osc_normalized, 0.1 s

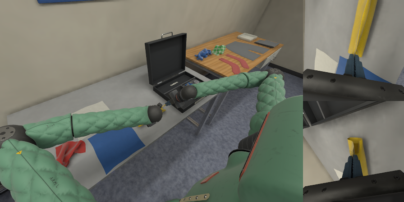R 606 -317 109, 57 13 -81, -82 1 -58, 2. L 610 -107 110, 58 -14 -81, -81 1 -58, 2. Base. Camera 181 222 772, 54 -49 -69, -65 -76 4

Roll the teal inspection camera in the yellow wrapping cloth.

[-0.024, -0.003, -0.051, 0.005, -0.033, 0.012, 1.00, -0.026, 0.001, -0.057, -0.011, -0.034, -0.001, 1.00, 0.000, 0.000, 0.000]
